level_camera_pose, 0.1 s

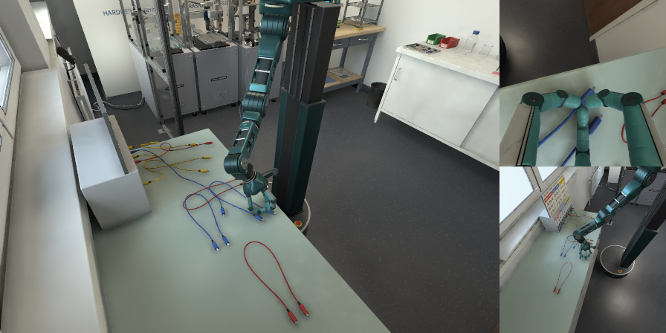R 85 785 674, 45 81 -37, -23 -30 -93, 9, tips 0 -13 138, 11 6 137, -11 6 137. Base. Camera 792, 1 64 76, 100 -2 0
R521696419545581463477470407009t500500500i500500500m500500500 B500500500

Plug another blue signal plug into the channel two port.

R521695419546581463477470407000t500503497i495497496m504498496
